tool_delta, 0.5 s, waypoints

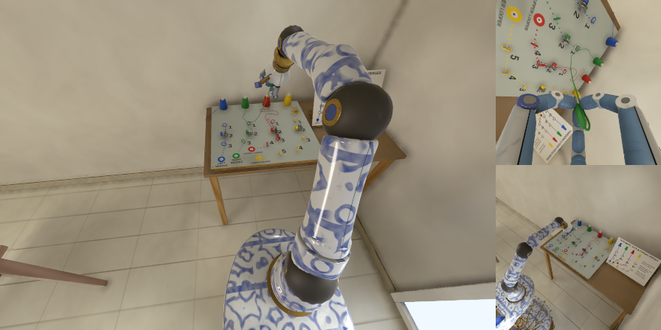R 95 373 710, -9 80 59, -12 -59 80, 8, tips 0 -13 132, 10 6 132, -10 6 132. Base. Head -6 51. Camera 1504, 0 78 62, 100 0 0

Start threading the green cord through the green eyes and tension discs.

R500500501500500500498t500501499i499499499m501500500 B424485505 E501500
